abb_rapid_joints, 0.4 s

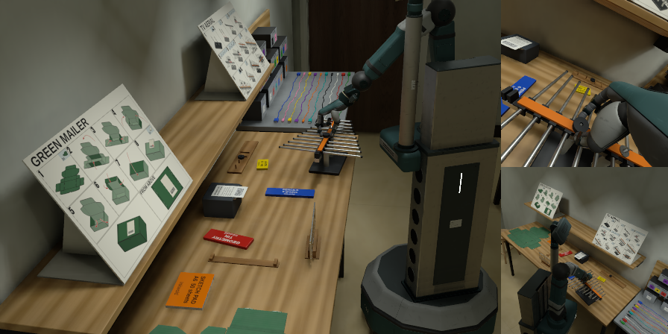R joints -80 -3 140 2 28, 107 421 154, -26 17 -95, 54 84 0, 10, tips 9 30 123, 18 66 126, 6 44 64. Torso joints 518. Base. Camera -1791 971 1025, 88 -12 -45, -16 -98 -7
MoveAbsJ [-79.7,-3.0,140.2,2.1,28.2], vmax, fine, tool0;
g_MoveTo 9.7;
Set_thumb [8.8,30.0,123.3];
Set_index [17.8,65.7,125.9];
Set_middle [6.1,43.7,63.9];
Set_torso [518.1];
Set_base [0.0,0.0,0.0];

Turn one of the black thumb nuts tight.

MoveAbsJ [-79.4,-3.0,140.3,2.1,28.1], vmax, fine, tool0;
g_MoveTo 20.8;
Set_thumb [13.3,22.1,124.2];
Set_index [16.3,71.7,125.7];
Set_middle [6.1,43.4,70.5];
Set_base [-0.1,0.0,0.0];
